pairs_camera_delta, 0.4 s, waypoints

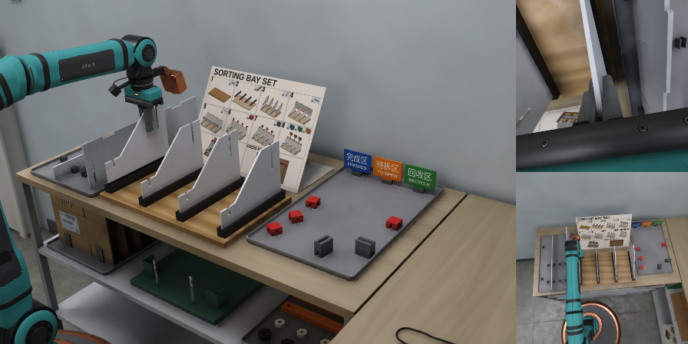R -319 -130 1823, 5 90 44, -78 -24 57, 5. Base. Camera 827, -5 -90 -44

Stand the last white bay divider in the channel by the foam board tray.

position x=+1 y=+20 z=+9 rotation rx=+0.0 ry=-0.2 rz=-0.1 grip=-5 | base forward=+0 left=+0 turn_left=+0.0
